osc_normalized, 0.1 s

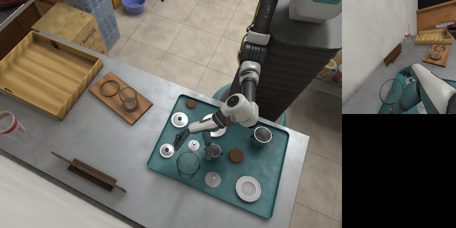R 632 -364 136, 73 -8 -68, -11 -99 -1, 96, tips 15 -12 123, 21 103 125, 4 105 126, -12 106 122, -28 104 103. Base. Camera 902 -380 943, -44 -10 -89, -21 98 0

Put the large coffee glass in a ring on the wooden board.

[0.039, -0.002, -0.053, 0.000, 0.000, 0.000, -1.00, 0.000, 0.000, 0.000, 0.000, 0.000, 0.000, 0.000, 0.000, 0.000, 0.000, 0.000, 0.000, 0.000, 0.000, 0.000, 0.000, 0.000, 0.000]
